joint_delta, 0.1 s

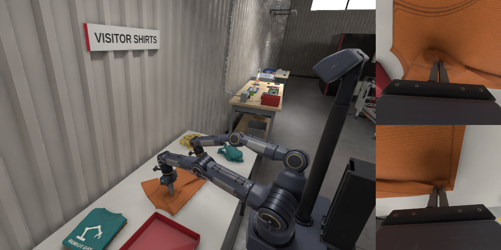R joints 5 88 2 22 -24 98 -1, 586 -225 32, -47 -3 -88, 7 -100 -1, 4. L joints -7 90 -7 21 -10 84 15, 639 101 39, -23 -1 -97, 7 -100 0, 3. Torso joints 591. Base. Camera 24 853 889, 52 -76 -39, -81 -58 4

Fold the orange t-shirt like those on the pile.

R500495500511500495502499 L499494500512500494502497
